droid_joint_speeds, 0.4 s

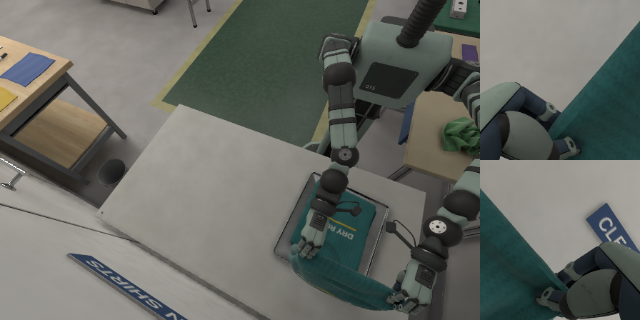R joints 117 -9 23 50 25 8 -7, 791 -63 1206, 57 -2 -82, 82 -2 57, 1, tips 19 31 105, 18 46 107, 2 42 106, -11 39 102. L joints 110 16 51 52 16 10 -48, 804 150 1203, 56 -7 -82, -82 10 -57, 3, tips 10 -26 104, 18 -42 105, 2 -42 107, -11 -41 103. Torso joints 841. Base. Camera 896 -154 1859, -38 -26 -89, -44 89 -8

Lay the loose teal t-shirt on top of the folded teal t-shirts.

[-0.03, 0.00, -0.01, 0.03, -0.01, 0.05, 0.01, 1.00, 0.000, 0.000, 0.000, 0.000, 0.000, 0.000, 0.000, 0.000, 0.000, 0.000, 0.000, 0.000, -0.02, 0.01, -0.01, 0.03, -0.03, 0.04, 0.00, 1.00, 0.000, 0.000, 0.000, 0.000, 0.000, 0.000, 0.000, 0.000, 0.000, 0.000, 0.000, 0.000, 0.000, 0.000, 0.000, 0.000]
